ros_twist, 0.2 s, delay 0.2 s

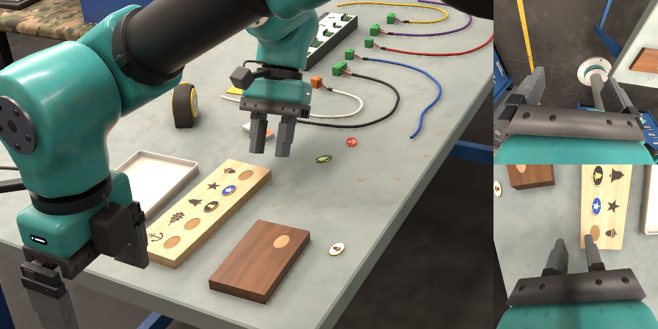R 708 -50 881, -5 50 -86, 99 12 1, 30. L 629 419 1004, 0 0 -100, 0 -100 0, 94. Camera 198 801 1452, 47 -72 -52, -86 -50 -9

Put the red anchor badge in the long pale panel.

right_twist: {linear: {x: -0.112, y: -0.245, z: -0.024}, angular: {x: -0.01, y: 0.03, z: 0.59}}
right_gripper: {position: 0.030}
left_twist: {linear: {x: 0.000, y: 0.000, z: 0.000}, angular: {x: 0.00, y: 0.00, z: 0.00}}
left_gripper: {position: 0.094}
